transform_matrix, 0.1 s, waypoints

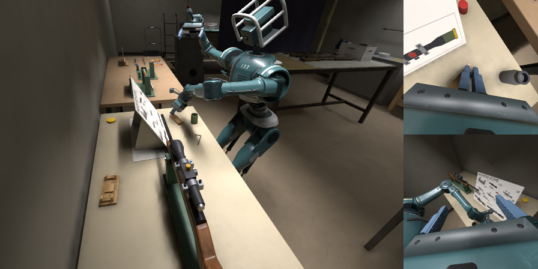R 343 -219 472, 46 81 -36, 85 -52 -8, 110. L 463 -148 40, 41 -40 -82, -69 -72 1, 7. Base. Camera 699 972 629, -31 -77 -55, -94 33 7
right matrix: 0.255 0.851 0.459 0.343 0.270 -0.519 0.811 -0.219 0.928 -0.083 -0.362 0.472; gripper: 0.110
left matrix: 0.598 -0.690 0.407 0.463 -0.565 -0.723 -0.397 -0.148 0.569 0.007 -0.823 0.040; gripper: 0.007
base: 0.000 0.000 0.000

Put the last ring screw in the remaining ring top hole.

left matrix: 0.596 -0.687 0.416 0.463 -0.566 -0.727 -0.389 -0.145 0.570 -0.004 -0.822 0.065; gripper: 0.000
